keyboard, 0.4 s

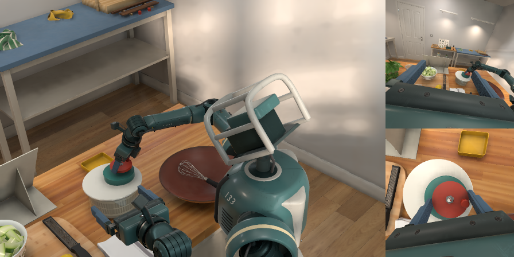R -325 1176 1582, -40 90 18, 40 0 92, 83. L -202 777 901, -61 7 79, 79 4 61, 110. Base. Camera 1345, -3 55 84, 100 5 0

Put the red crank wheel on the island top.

R> r4 x11
